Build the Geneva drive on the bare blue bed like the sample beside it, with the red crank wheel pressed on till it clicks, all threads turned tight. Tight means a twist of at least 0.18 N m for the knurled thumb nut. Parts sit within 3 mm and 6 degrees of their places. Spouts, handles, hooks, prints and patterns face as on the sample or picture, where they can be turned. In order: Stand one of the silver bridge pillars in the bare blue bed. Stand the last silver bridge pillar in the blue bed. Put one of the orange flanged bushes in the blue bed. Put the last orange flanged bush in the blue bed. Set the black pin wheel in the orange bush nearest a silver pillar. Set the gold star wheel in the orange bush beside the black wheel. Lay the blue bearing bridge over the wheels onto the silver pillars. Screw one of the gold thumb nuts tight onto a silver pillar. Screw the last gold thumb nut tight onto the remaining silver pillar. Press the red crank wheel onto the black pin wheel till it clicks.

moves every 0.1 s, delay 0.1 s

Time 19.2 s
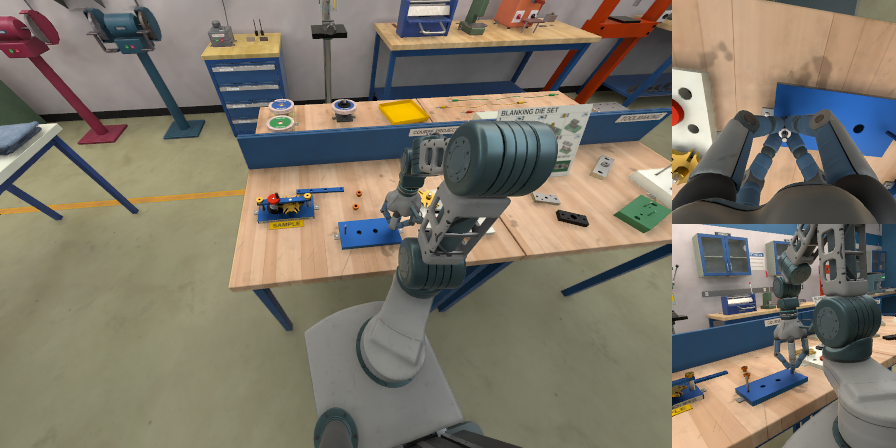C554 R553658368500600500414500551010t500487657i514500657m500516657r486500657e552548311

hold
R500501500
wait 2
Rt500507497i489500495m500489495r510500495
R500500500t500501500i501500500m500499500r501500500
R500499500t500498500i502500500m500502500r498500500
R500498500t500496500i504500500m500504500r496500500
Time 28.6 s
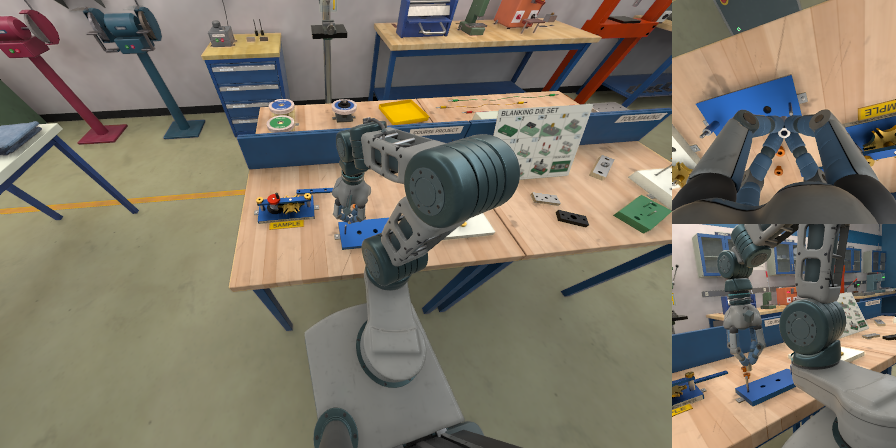C554 R511642363501600500442500582010t500486657i514500657m500515658r485500657e538549302

R495503500
R499502500500500501500
hold
hold
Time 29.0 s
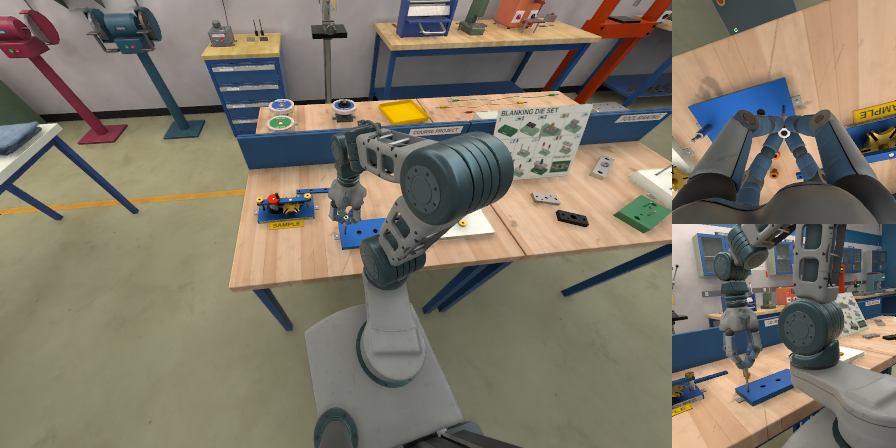C554 R509643363500600500442500582010t500486657i514500657m500515658r485500657e536549303

hold
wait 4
R500502500
R500505500
R500507500
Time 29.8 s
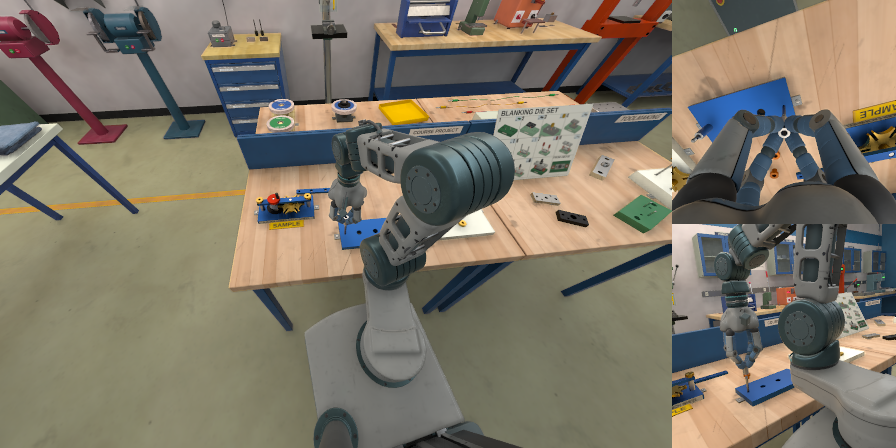C554 R509644363500600500442500582010t500486657i514500657m500515658r485500657e536549303

R500508500
R500510500
R500514500
R500517500
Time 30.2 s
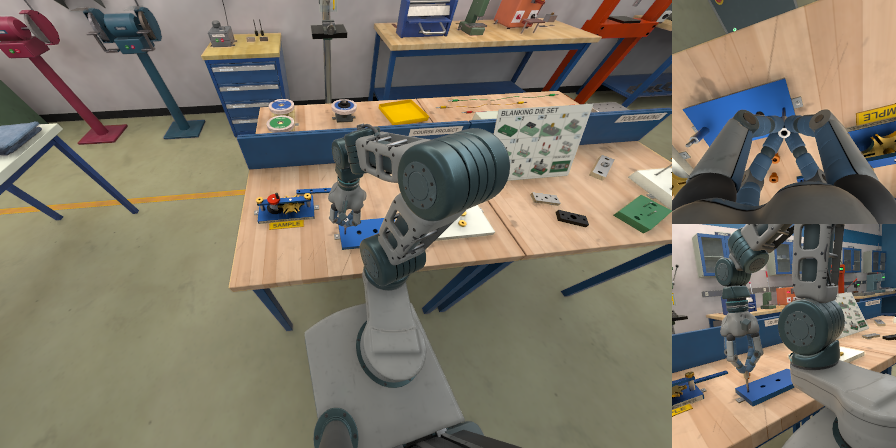C554 R509647363500600500442500582010t500486657i514500657m500515658r485500657e536549305

R500519500
R500518500
R500516500
R500511500500500500500
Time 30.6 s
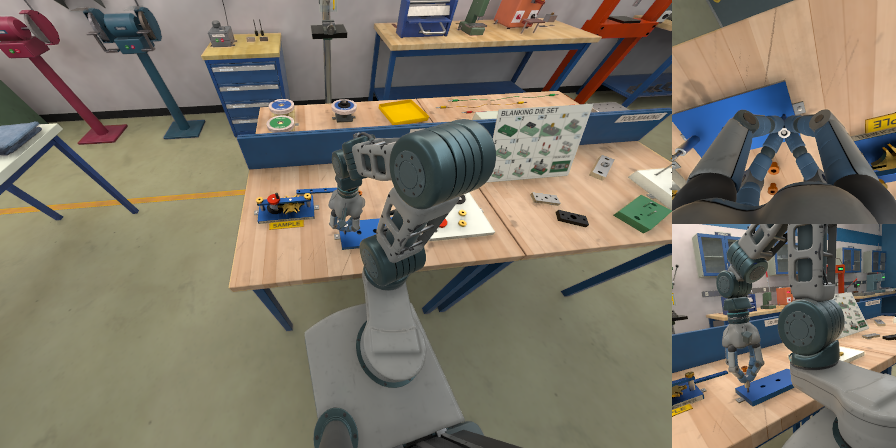C554 R509655363500600500442500582010t500486657i514500657m500515658r485500657e533548310

R500507500
hold
R500502500
hold
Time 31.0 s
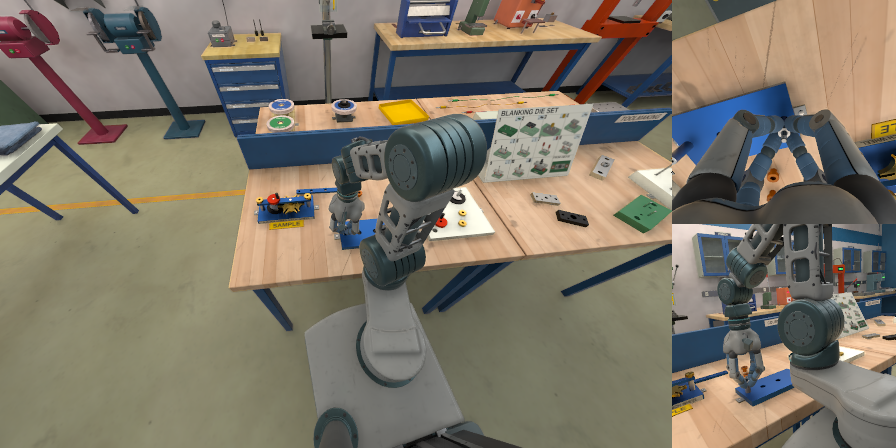C554 R509659363500600500442500582010t500486657i514500657m500515657r485500657e532548312

hold
R500501500t500510495i485501491m500483491r514501492
R500500500t500503498i495500497m500494497r505500497
R500499500t500499500i501500500m500501500r499500500
R500498500t500497500i503500500m500503500r497500500
R500493500t500495500i505500500m500505500r495500500
R500487501t500485500i514500500m500514499r485500500
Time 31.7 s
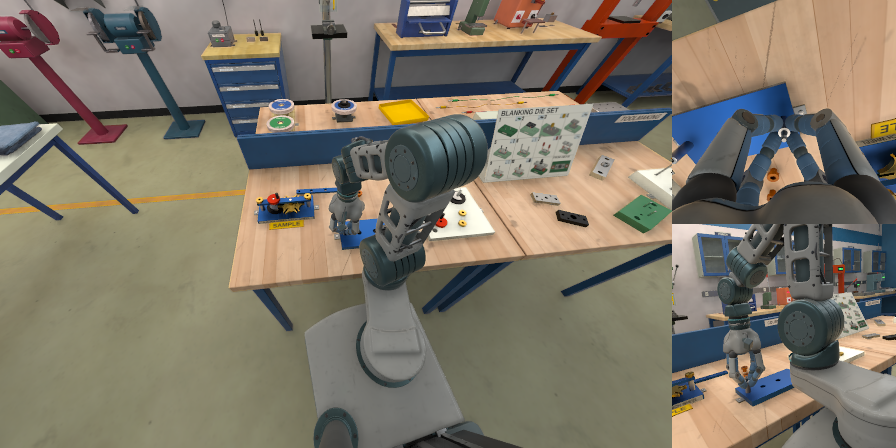C554 R509658363500600500442500582014t500484657i516500657m500517658r483500657e532548312

R503477508t500487500r488500500
R506472517i509500500m500508500
R510485532t500498500
R514503544
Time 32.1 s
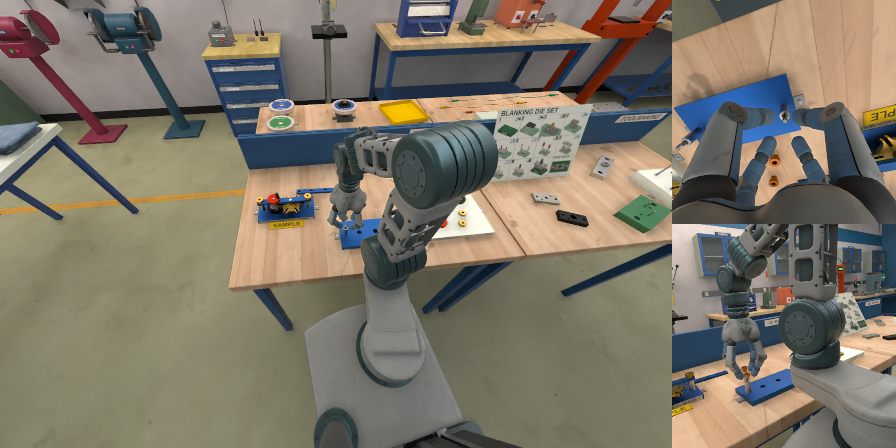C554 R510649367500600500442500582040t500471657i529500657m500529657r471500657e534548309

R516514549
R515517546
R513515538
R510512530
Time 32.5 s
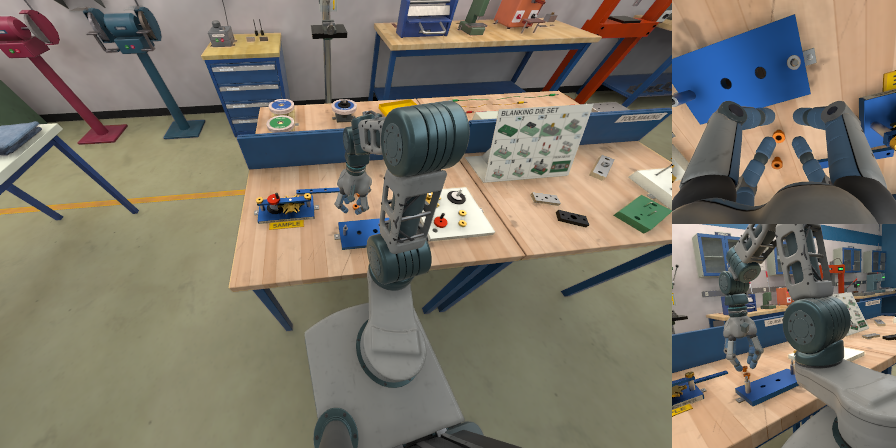C554 R516653386500600499442501582040t500471657i530500657m500530658r470500657e532550327

R506507520
R504504512
R502502506
R501501503
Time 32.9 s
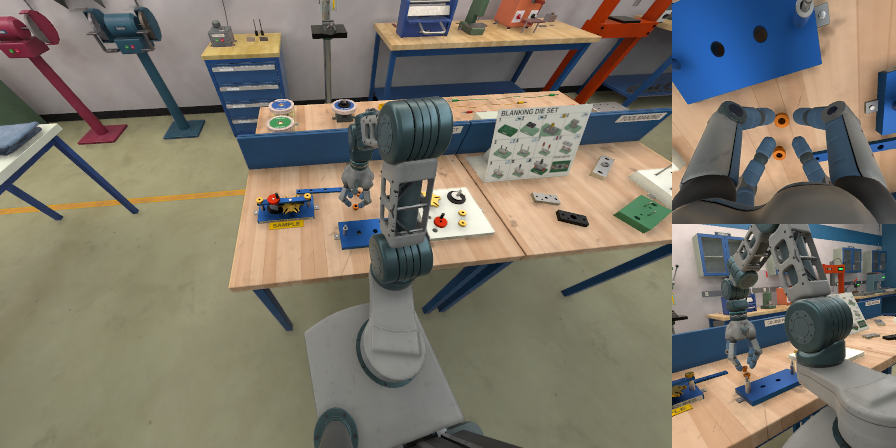C554 R519657395500600499442500582040t500471657i530500657m500530658r470500657e532553336

hold
R500500500
hold
hold
R500500500
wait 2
R501504500
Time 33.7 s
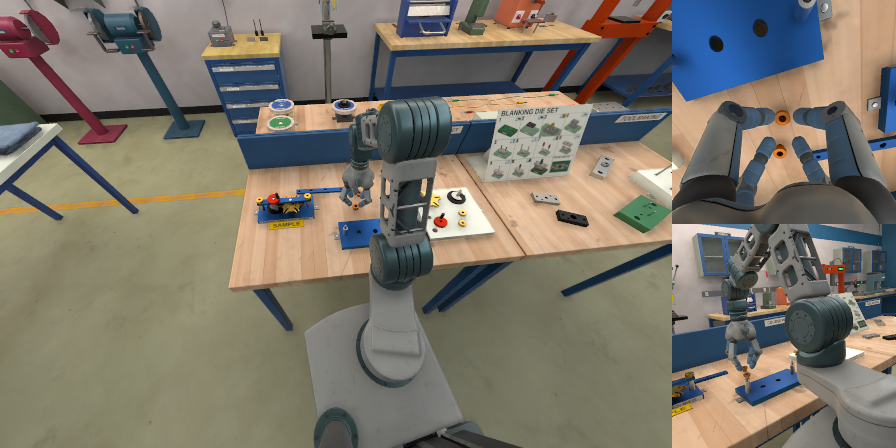C554 R520657396500600500442500582040t500471657i530500657m500530658r470500657e532553337

R501509500
R502514500
R501516500
R501513500
